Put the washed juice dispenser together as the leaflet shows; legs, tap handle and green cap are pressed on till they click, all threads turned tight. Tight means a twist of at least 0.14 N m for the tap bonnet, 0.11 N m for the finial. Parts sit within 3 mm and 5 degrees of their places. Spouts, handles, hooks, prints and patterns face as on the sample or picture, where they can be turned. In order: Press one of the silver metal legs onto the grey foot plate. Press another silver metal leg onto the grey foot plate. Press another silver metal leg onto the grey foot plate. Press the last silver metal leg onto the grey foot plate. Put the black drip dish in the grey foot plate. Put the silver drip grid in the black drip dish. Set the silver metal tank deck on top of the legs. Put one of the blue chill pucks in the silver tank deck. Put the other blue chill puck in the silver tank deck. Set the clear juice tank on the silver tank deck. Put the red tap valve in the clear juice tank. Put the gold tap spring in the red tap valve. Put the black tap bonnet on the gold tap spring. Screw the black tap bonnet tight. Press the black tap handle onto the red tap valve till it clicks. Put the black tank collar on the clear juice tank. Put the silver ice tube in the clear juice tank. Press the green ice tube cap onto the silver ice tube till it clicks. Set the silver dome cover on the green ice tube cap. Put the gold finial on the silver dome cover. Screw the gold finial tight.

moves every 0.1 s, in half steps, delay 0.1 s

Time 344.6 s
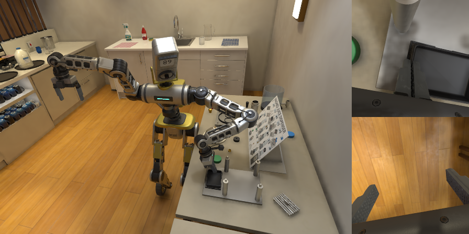C534 R350623492500600500599500484110e419589504 L537729449534593489477497403002e584661478

hold
hold
L500500500502500500500
L495494503504502501500
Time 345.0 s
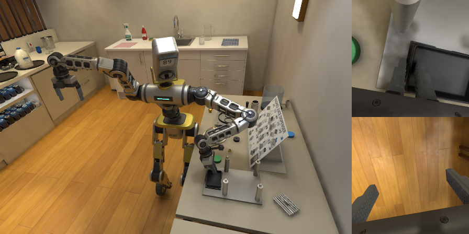C534 R350623492500600500599500484110e419589504 L537729449534593489477498403015e585661478

L491482504506502501500
L485462505
L485442503502502500500
L494422499500508500500
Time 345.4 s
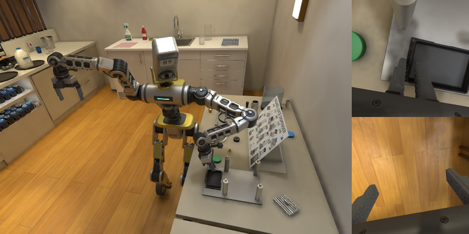C534 R350623492500600500599500484110e419589504 L535723450534594492475500403015e584661477

L509410490500512500500
L535414475500516500500
L558426463500520500515
L577444453500524500500
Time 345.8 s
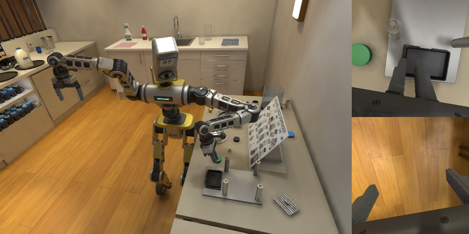C534 R350623492500600500599500484110e419589504 L539704446532594488465500406015e587654480

L587462447500526500500
L592476444500528500500
L592486444500530498500
L594492442500532498500
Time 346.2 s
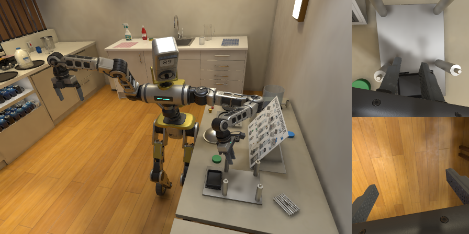C534 R350623492500600500599500484110e419589504 L558696434529594482447500415030e594649492

L594496442500532500500
L594502444498532500500
L592506444498532500500
L592510442500532500500
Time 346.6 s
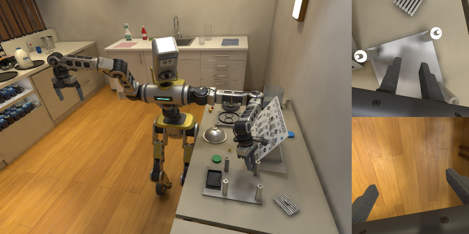C534 R350623492500600500599500484110e419589504 L579696422524594476429500430030e597646500

L590518441500530500500
L588526443499528498500
L583536446499526498500
L571550451500522500500
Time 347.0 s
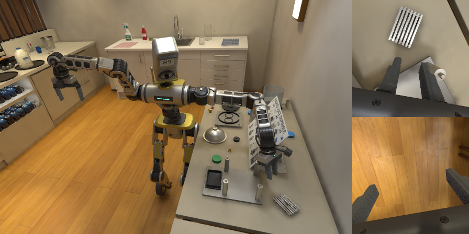C534 R350623492500600500599500484110e419589504 L599700410518594471415500447030e597647498

L555560458500518500500
L536562470498514500500
L519556480498510500500e489510477
L507542489
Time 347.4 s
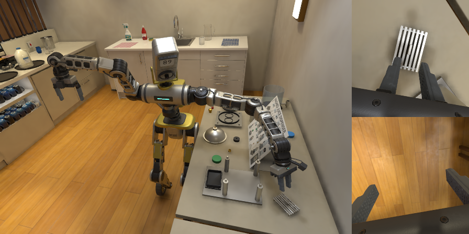C534 R350623492500600500599500484110e419589504 L610712402514594469409500458030e593651490

L499524494500502500500
hold
hold
hold
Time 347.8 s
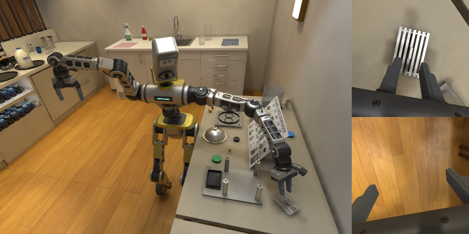C534 R350623492500600500599500484110e419589504 L611717401514594469409500459030e592652488

hold
L501508496
L503518495
L504532491
L506540485
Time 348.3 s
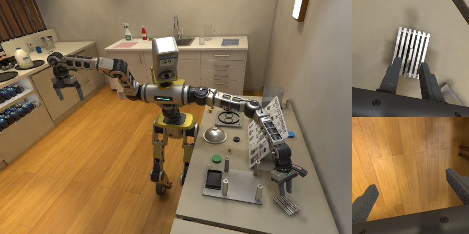C534 R350623492500600500599500484110e419589504 L611719400514594469409500459030e592653487

L506542485
L507540487
L504528491
L501516494
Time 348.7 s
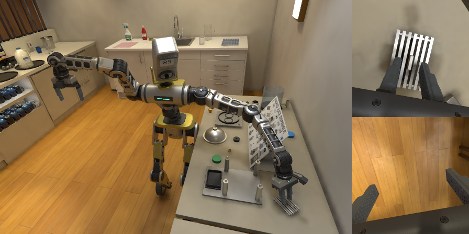C534 R350623492500600500599500484110e419589504 L612728397514594469409500459030e588657482

L501506496
hold
hold
L500500500500500498470
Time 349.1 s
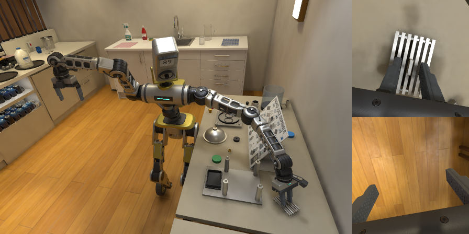C534 R350623492500600500599500484110e419589504 L613730396514594469409500459030e587659480

hold
L500500500
hold
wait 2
L500490500
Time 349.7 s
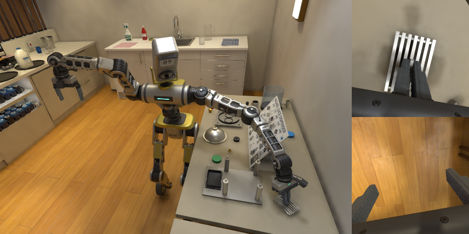C534 R350623492500600500599500484110e419589504 L613730396514594469409501459005e587658480

L500478500
L500456500500502500500
L500438502500504500500
L494418507500508502500
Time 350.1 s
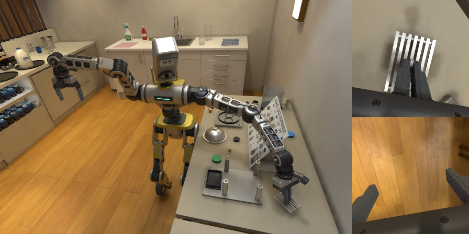C534 R350623492500600500599500484110e419589504 L613723396514594469408501460005e588657481

L489406512500512502500
L478404524500514500500
L466410537500518500500
L451426550500520500500
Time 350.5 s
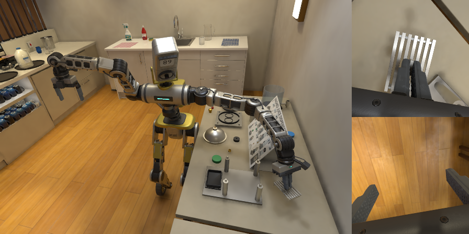C534 R350623492500600500599500484110e419589504 L609703400511594467405500469005e592650488

L437442559502520500500
L425460562502522500500
L418472561501522502500
L412482559501522502500
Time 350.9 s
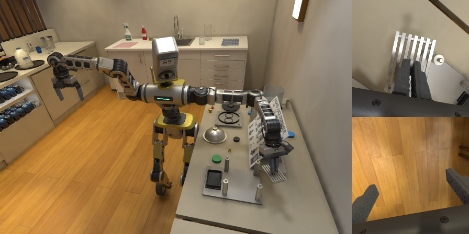C534 R350623492500600500599500484110e419589504 L595691413506594466401501484005e598646502

L406490556501522502500
L403496553501522502500e508500529
L402500549502520500500
L399502544500520500500
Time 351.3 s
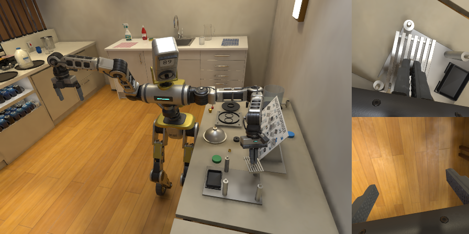C534 R350623492500600500599500484110e419589504 L575689425500594466400501501005e600644511

L396508539501518502500
L398516533501516502500
L399524527500516502500
L405538520500514500500
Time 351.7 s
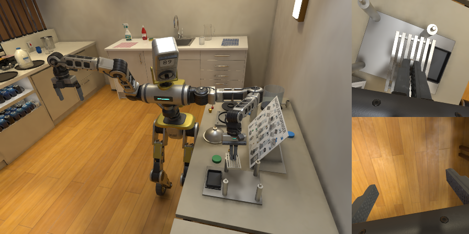C534 R350623492500600500599500484110e419589504 L553691433496594466401501514005e600644509

L412554514502512500500
L432570508501510502500
L456576504500508502500
L477568503500506500500
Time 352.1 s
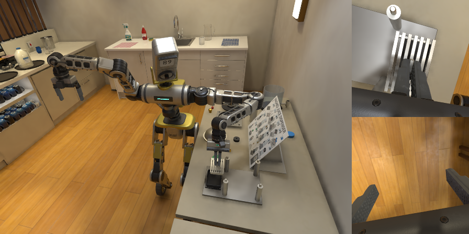C534 R350623492500600500599500484110e419589504 L536704436493594467402500522005e597647499

L490556500500504500500
L496540499
L500522500
L500510500
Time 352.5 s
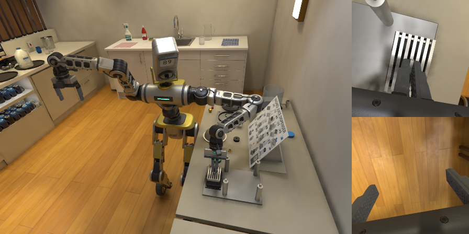C534 R350623492500600500599500484110e419589504 L533715436492594467403500525005e596650495

hold
hold
hold
L502508500
L502518500
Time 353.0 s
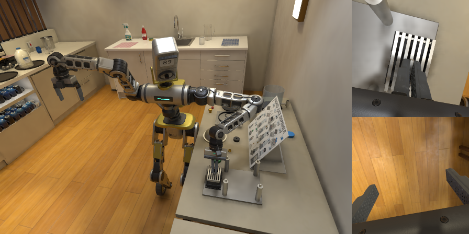C534 R350623492500600500599500484110e419589504 L533716436492594467403500524005e596650495

L500524502
L500526502500500498500
L500522502
L500516502
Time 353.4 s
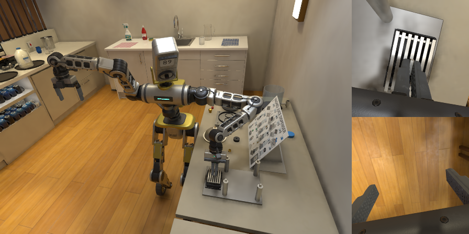C534 R350623492500600500599500484110e419589504 L533721436493594467403501524005e595651494

L499510504
L499508506
L498506508
L498504508
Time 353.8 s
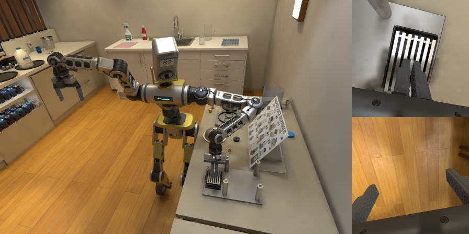C534 R350623492500600500599500484110e419589504 L533724437493594467403501524005e595652494

hold
L500500502
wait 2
L501500496
L502500492
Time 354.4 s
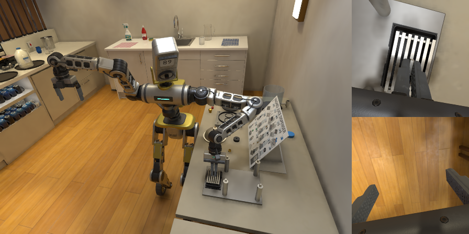C534 R350623492500600500599500484110e419589504 L533724438493594467403501524005e595652494

L500502492
L500506492
L499508496
L500508498
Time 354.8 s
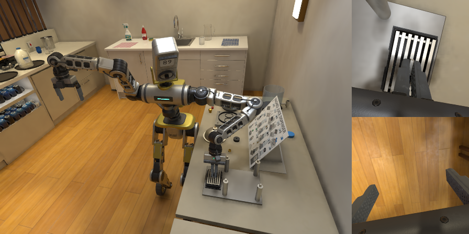C534 R350623492500600500599500484110e419589504 L533725436493594467403501524005e595653493

hold
L502502500500500500500
hold
hold
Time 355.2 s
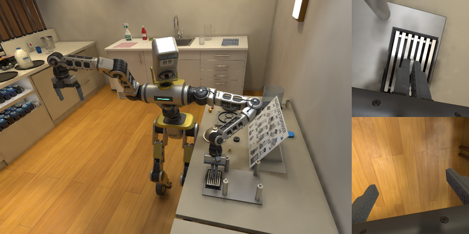C534 R350623492500600500599500484110e419589504 L533725436492594467403500525005e595653493

L500502500500500498519
hold
L500502500
hold
L501496502
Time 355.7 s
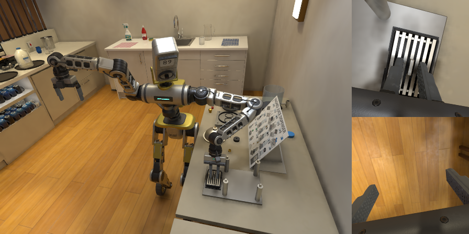C534 R350623492500600500599500484110e419589504 L533726436493594467403501525024e595653493

L501486504
L502466509500498500500
L505446514502494500500
L508424516504486499500
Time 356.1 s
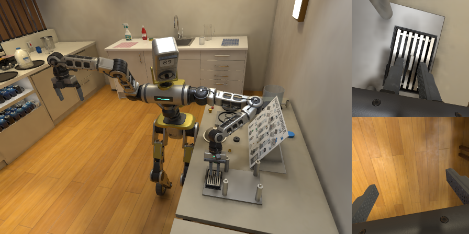C534 R350623492500600500599500484110e419589504 L534720438493594467403501523024e595652494

L512406517509476498500
L513400515511468498500
L513402513512464501500
L511414513510470500540
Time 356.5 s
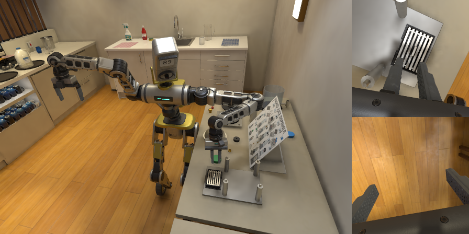C534 R350623492500600500599500484110e419589504 L536700441500596472400501504024e596648497

L510430511508478500540
L508448508506486499540
L505468505502494500540
L501484502500498500534
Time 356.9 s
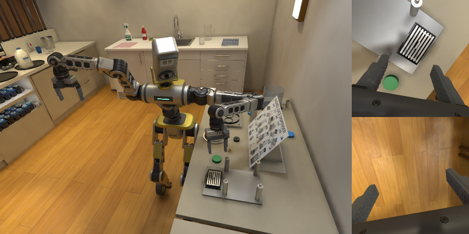C534 R350623492500600500599500484110e419589504 L538686444503597478401500489083e596647495

L501494502
hold
hold
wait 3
B497500503
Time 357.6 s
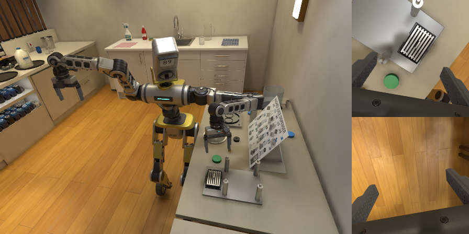C534 R350623492500600500599500484110e419589504 L539685444503597478401501489103e596647495

B489500512
B477500524
R503498503 L503498503500498500500 B465499537
B455498548
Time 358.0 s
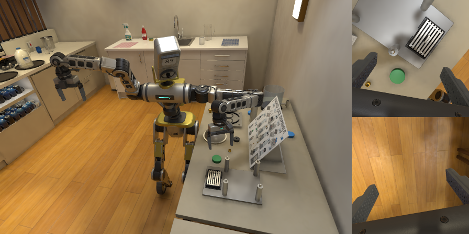C534 R355623492500600500599500489110e421589506 L545685454504597478401501484103e599647504

B446497556
R500500500 B441497562
B437496567
L501500503 B436496568
